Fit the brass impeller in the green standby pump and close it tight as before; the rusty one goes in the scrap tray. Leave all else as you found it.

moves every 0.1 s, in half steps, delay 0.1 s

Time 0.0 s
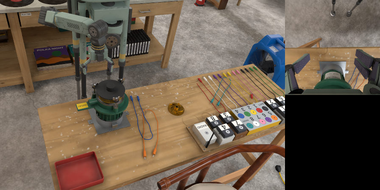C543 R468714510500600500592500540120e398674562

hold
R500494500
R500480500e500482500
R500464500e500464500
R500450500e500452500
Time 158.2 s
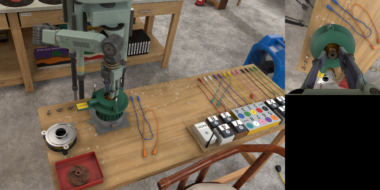C543 R488703465500600500588500452038e409664503

R500500500500374500500e498500501
R499500498500374500500e499496503
R500500500500374500500e500510494
R500500500500374500500e499514492
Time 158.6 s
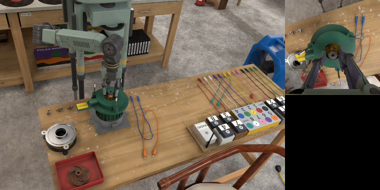C543 R488703465500600500596500528038e409663503

R500500500499384498478e499518492
R500500500500420500500
R502500499500464500500
hold
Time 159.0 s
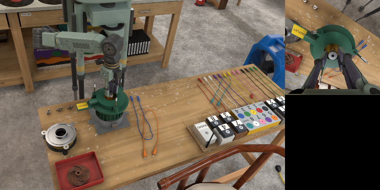C543 R488703465500600500557500582024e409667501

R500500500
hold
hold
R500500500500550500490
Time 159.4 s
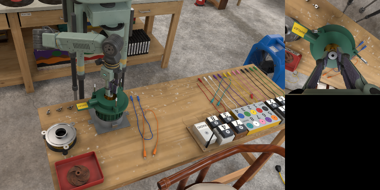C543 R488703465500600500557500582023e409667501

R500500500500598500500e499448532
R500500500500622500500
R500500500500624500500e504452528
R500500500500626500500e504472516
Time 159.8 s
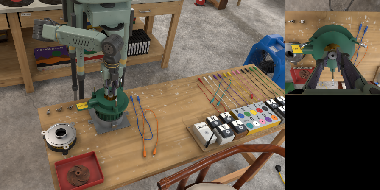C543 R488703465500600500598500519023e409657507

R499500498500622500500e501492504
R499500498500624500500e500506496
R499500498500626500500e500506496
R499500498501628502500e503494501
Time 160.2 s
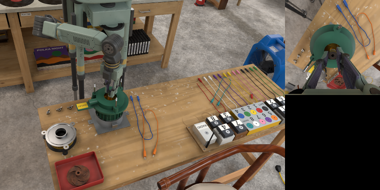C543 R488703465500600500578500437023e409657507

R499500498501624502500e503494501
R499500498500626500500e501502497
R499500496500624500500e500498500
R499500496501626502500e501498497
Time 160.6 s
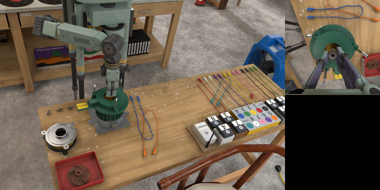C543 R488703465500600500512500401023e409656508

R497500497501626502500e501502497
R497500497500626500500e499508496
R497500499500624500500e500500500
R497500499500624500500e501494504
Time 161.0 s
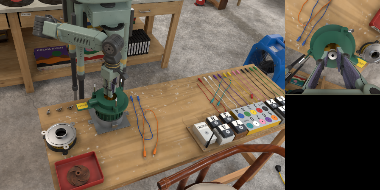C543 R488703465500600500423500436023e410656507

R497500499502626499500e501498502
R497500499502626499500e498512494
R496500500502626499500e499506498
R496500500500624500500e499500503
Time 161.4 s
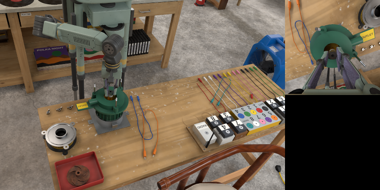C543 R488703465500600500402500519023e410656507

R496500500501624502500e500500500
R498500501501626502500e500498500
R498500501501626502500e499502498
R498500501501624502500e500498500
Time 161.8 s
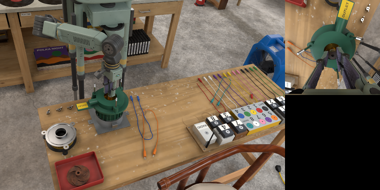C543 R488703465500600500452501588023e409656508

R498500501502618499515e501498502
R498500501502578499500
R498500501501524502500
R500500500501460502500e500522483
